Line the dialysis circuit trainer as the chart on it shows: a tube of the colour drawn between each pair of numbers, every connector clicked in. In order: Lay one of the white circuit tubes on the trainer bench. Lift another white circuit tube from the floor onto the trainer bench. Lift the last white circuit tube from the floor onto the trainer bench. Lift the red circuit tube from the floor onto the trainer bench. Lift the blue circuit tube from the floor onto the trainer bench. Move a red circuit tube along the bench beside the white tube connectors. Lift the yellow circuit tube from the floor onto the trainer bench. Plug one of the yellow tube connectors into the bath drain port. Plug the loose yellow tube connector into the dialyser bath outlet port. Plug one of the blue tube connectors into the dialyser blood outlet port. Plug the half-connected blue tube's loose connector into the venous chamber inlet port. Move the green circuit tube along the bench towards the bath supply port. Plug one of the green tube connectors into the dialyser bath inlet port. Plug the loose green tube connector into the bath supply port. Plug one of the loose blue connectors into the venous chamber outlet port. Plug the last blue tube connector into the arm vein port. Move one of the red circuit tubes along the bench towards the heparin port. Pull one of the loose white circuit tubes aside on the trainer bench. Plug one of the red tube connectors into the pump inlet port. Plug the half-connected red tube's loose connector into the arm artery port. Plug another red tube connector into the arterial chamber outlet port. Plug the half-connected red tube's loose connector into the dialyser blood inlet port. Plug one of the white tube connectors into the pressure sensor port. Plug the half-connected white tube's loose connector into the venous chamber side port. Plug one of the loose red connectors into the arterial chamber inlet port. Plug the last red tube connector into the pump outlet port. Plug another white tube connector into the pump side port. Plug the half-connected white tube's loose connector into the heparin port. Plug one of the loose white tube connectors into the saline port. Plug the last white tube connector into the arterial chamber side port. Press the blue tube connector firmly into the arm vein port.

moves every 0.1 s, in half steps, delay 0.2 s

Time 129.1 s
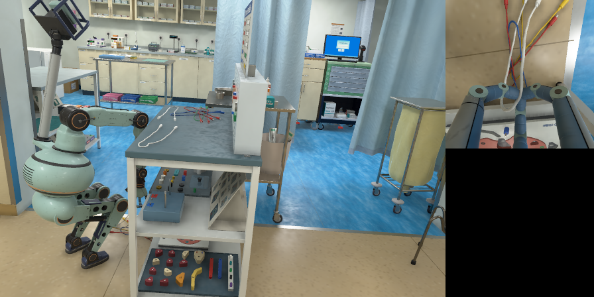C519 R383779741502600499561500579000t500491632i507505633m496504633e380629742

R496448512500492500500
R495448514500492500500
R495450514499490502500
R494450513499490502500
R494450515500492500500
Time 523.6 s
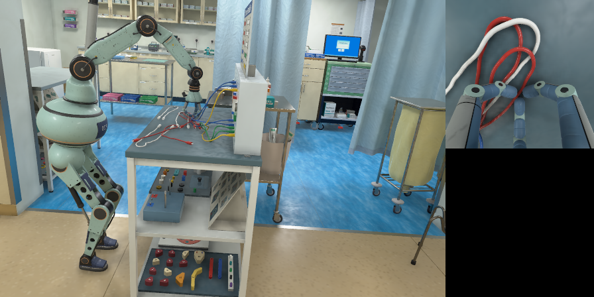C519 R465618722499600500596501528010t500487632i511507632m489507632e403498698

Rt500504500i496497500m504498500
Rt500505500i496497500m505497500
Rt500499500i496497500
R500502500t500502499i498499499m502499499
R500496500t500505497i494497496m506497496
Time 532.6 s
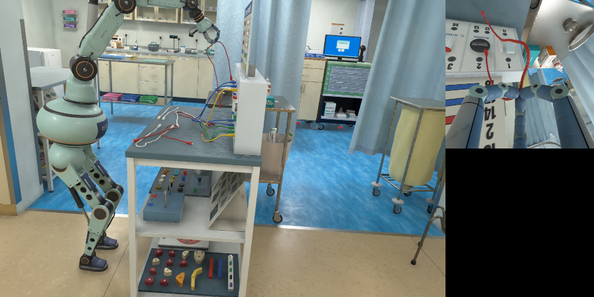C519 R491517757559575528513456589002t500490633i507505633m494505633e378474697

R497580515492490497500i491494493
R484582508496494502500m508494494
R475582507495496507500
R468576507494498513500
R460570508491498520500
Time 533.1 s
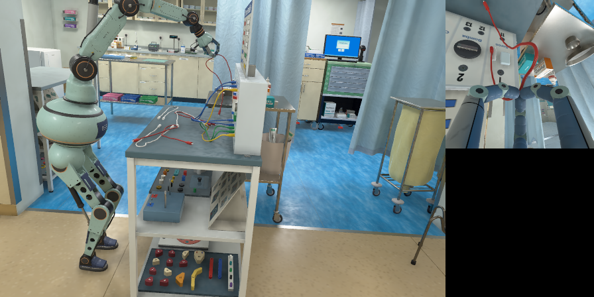C519 R489538761557577529503463593001t500491634i507505633m494505633e380476699

R450562509489498526500
R444554509489498529500
R439550510489498529500
R436548511489500526500
R437548512490500525500
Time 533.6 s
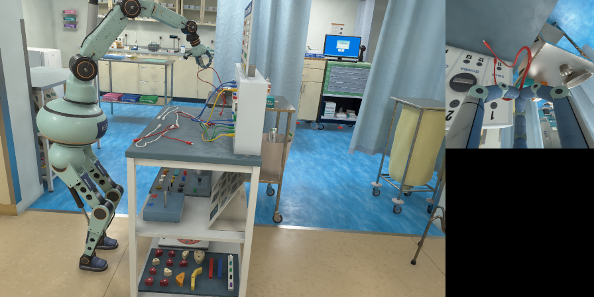C519 R475555763538590522509473596001t500491634i507505634m494505633e381478703

R436550514488500524500
R438554515489500522500
R438558515491500520500
R442558516491500516500
R444560514491498516500
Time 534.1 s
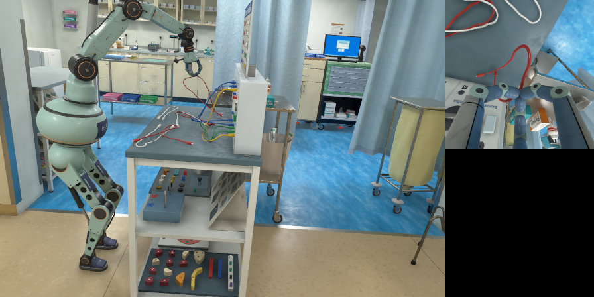C519 R457569767519597512514485598001t500491634i507505634m494505633e381480707

R446564513492498514500
R451568514494500513500
R455568515495500511500
R457572512493500510500
R462576512494500508500
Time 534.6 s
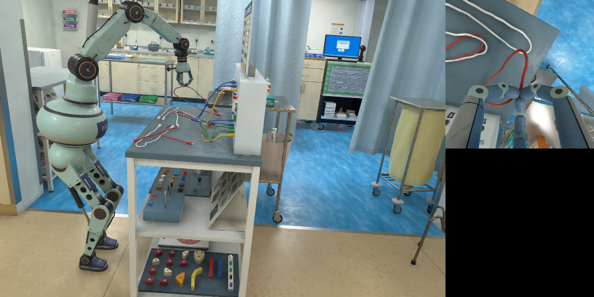C519 R443587770507600505514494599001t500491634i507505634m494505633e382484713

R467576511495500507500
R476568510497500505500
R481560506497500505500
R485552504
R490542503499500502500
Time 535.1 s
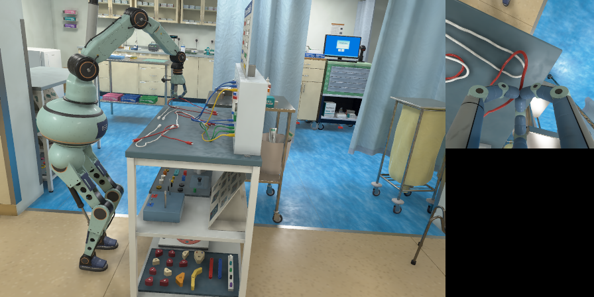C519 R435606772501600500514499599001t500490634i507505634m494505633e386492721

R493532503
R496520502
R497510500
hold
hold
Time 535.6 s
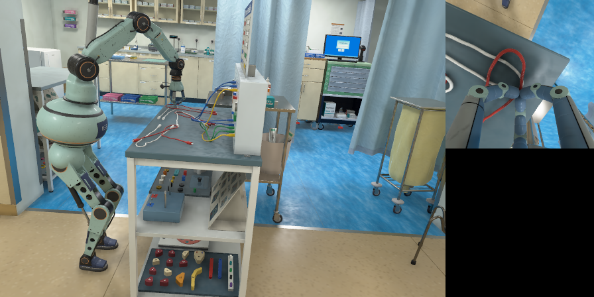C519 R433613773500600500515500599001t500490634i507505633m494505633e387495723

hold
hold
hold
hold
hold
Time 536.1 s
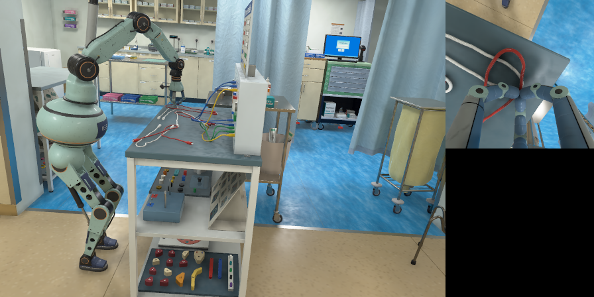C519 R433613773500600500514500599001t500490634i507505633m494505633e387495723

hold
hold
hold
hold
Rt500496501i498498500m502497500
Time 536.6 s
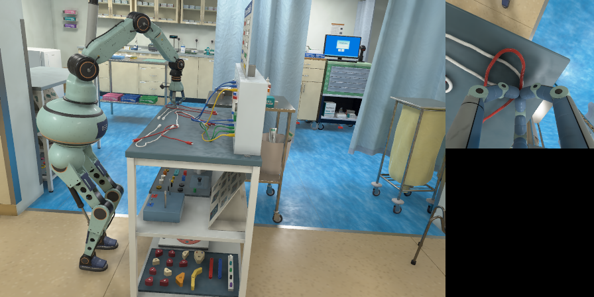C519 R433613773500600500514500599001t500490634i507505633m494505633e387495723

Rt500495502i506502504m494502504
hold
Rt500495501
Rt500495500i505503503m495503503
Rt500495501i505504503m495503503
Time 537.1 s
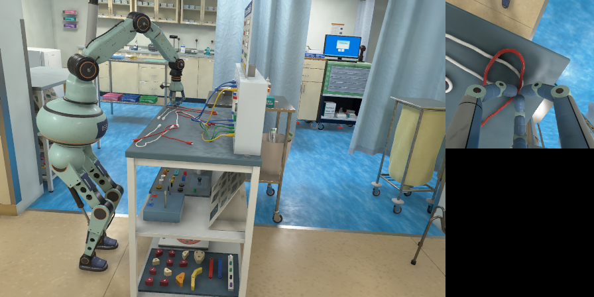C519 R433613773500600500514500599011t500485636i512506637m489506636e387495723

Rt500495501i506504503m494503503
Rt500495501i506504503m494503503
Rt500496501i506503503m494504503
Rt500496500i506503502m494504502
Rt500496500i506503502m494504502
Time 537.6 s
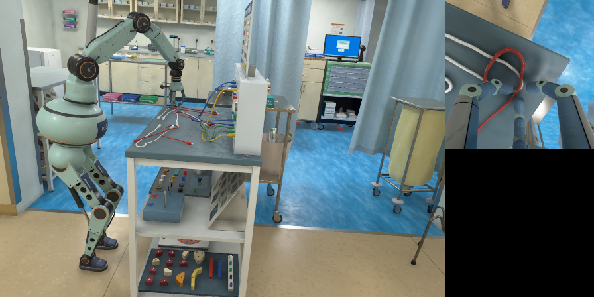C519 R433613773500600500514500599028t500478637i519511641m482510640e387495723

Rt500495500i506504502m494504502
Rt500496502i506504502m494504502
R500490500t500495504i506504502m494504502
R500476500t500498504i506503502m494503502
R500456500t500498503
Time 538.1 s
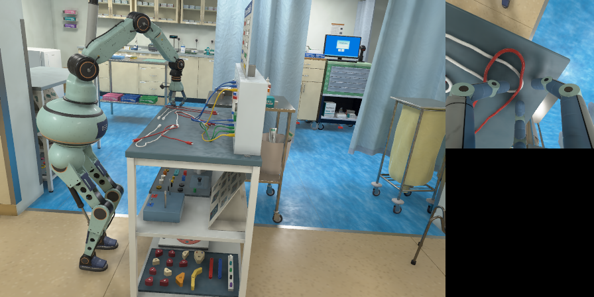C519 R433613773500600500515500599045t500471639i528516644m473516643e387495723

R498436499t500497503i504502501m496502501
R500436500t500495503i503502501m497501501
R500450500t500495503m498501501
R500470500t500495502m498501501
Rt500496502
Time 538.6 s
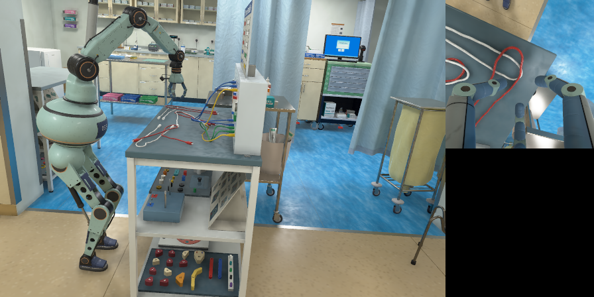C519 R433599773501600500514500599057t500466644i533519646m468518645e383488719

Rt500496502m499501501
Rm499501501
Rt500497500i502501500m498502500
R500494493t500503493i494496486m506496486
R504484481t500507488
R508482461500508500500t500509487i493496488m507496488
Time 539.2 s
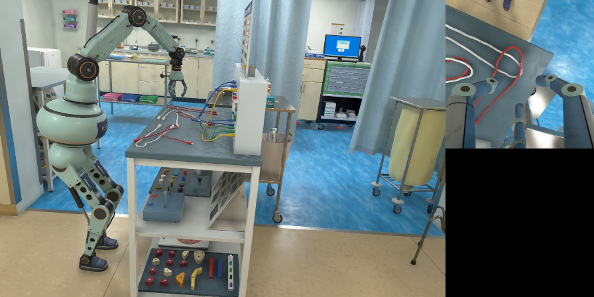C519 R433597773500600500514500599063t500460646i534520646m466520646e383487718

R511486439500518500500t500509492i492496496m508496496
R513492423500534500500i490494499m509495499
R515498417499548502500t500504499i490494500m510494500
R515502417499556502500t500504500i496497500m504497500
R514506424500558500500t500505500i497498500m504498500
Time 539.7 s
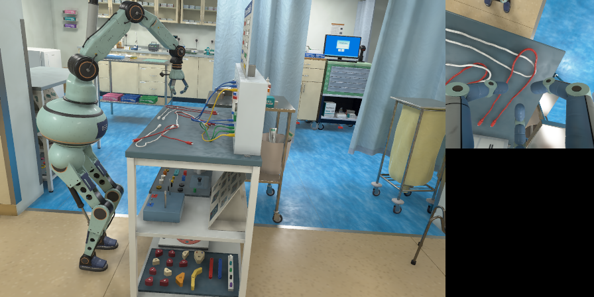C519 R435594761501600500528500596037t500472633i522513633m477513633e382482711

R514508429500560500500t500507500
R513508430500560500500t500505500
R511510432500560500500t500504500i499500500
R511512432500560500500t500501499i496498498m503498498
R513514430499558502500t500504497i492496495m508495495
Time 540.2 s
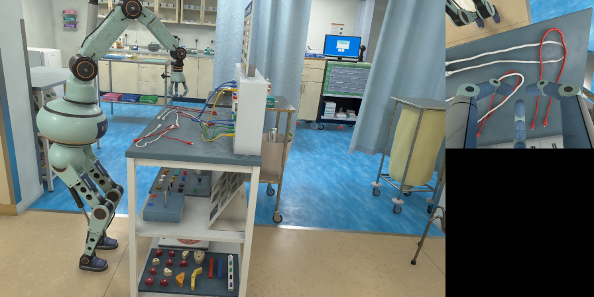C519 R439596738500600500578499563022t500480633i516509633m484510633e382478700

R512518428499556502500t500501500i500501500m499500500
R513524430500548500500i503502502m498501502
R512530438498540499500
R507532456498526499500
R504532473500512500500i501500500
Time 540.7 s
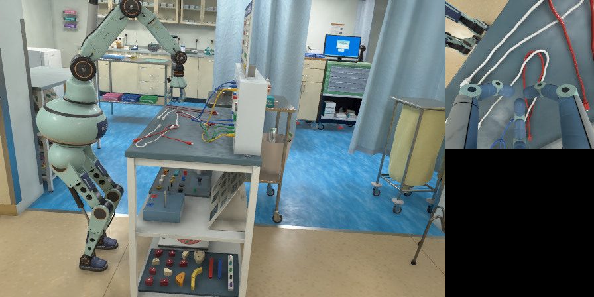C519 R443601720500600501598500517019t500482632i515509632m485508632e385478693

R502524487
hold
hold
hold
R502506501
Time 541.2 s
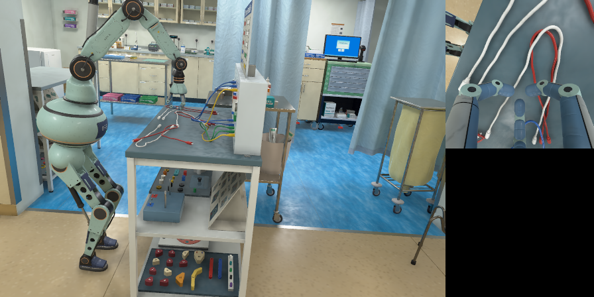C519 R444606714500600500600500509020t500482632i516509632m485509633e388480692

R500514503500498500500
R500524503500494500500
R502532501500492500500
R500534500500492500500
R500530500498492499500
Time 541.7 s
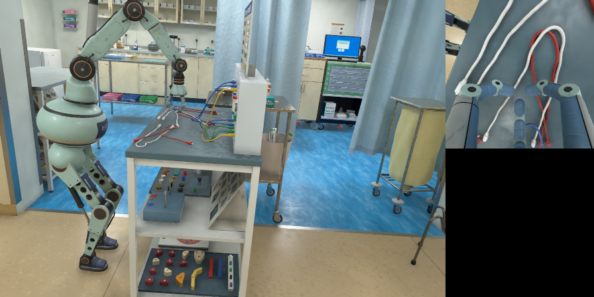C519 R444610715500600500599500512020t500482633i516509632m485509633e391483694

R500524500498494499500
R500520500500496500500
R500516500
R500512500500498500500
hold
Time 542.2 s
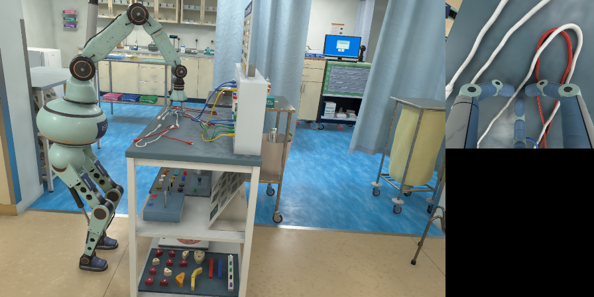C519 R444617715500600500599500517020t500482633i516509632m485509633e394486695

Rm499501500
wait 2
R500506500t500504500i496498500m504498500
R500508500
Rt500504501
Rt500503501i497498501m503498501
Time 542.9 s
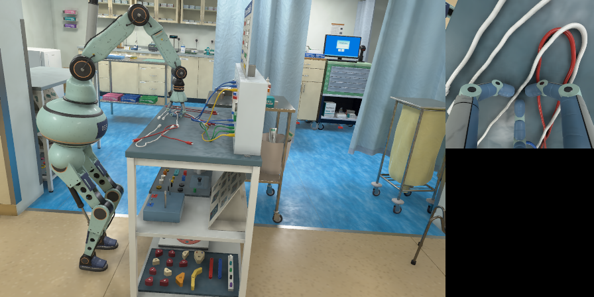C519 R444618715500600500598500518017t500484632i515509632m486508632e394487695

Rt500503501i497498501m503498501
Rt500503501i497498501m503498501
Rt500504501i496498501m504498501
Ri496498500m504498500
Rt500504500i496498500m504498500
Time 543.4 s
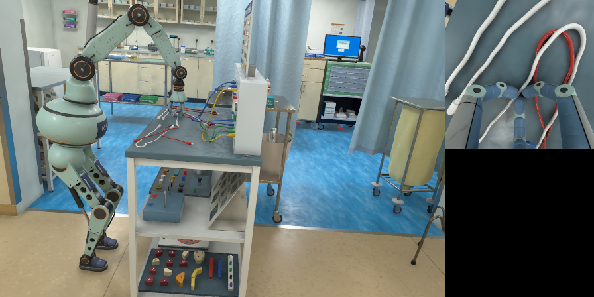C519 R444618715500600500598500518008t500489632i511507632m490506632e394487695

R498508499t500501499i499499499m502499499
R498502499t500503498i495497497m505497497
R498496499t500506496i492495494m508495494
R500486500t500507495i490494493m509494493
R500480500
R500486500
R500494500
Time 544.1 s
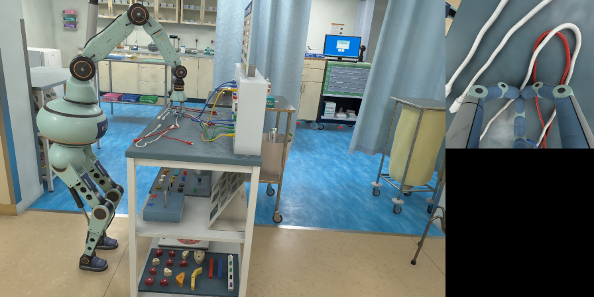C519 R444616715500600500598500518005t500490633i510505632m491505633e393485694

hold
hold
Rt500506496
R500498503
R500490507
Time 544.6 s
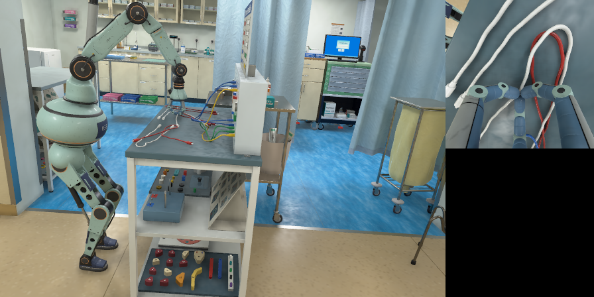C519 R444615715500600500598500518004t500491632i510505632m491505633e392485694

R499480512
R497470518501500498500
R497460522502500497500
R495448528503500495500
R494438533502500494500
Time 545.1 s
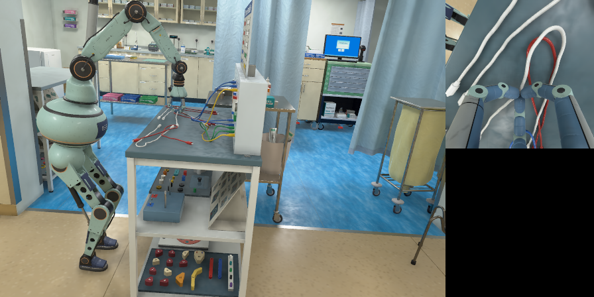C519 R444609718501600500598499518004t500491633i510505632m491505633e388481695

R495430535503500492500
R496424537504500491500
R495422535506500492500
R496424534505500493500
R495422531506500492500
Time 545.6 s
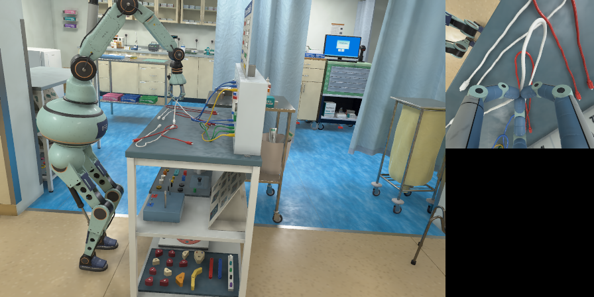C519 R442593726507600503598492518004t500491632i510505632m491505633e379474694

R496420527504500491500
R496416519504500491500
R496418512507500490500
R495418507507502490500
R496414502507502490500
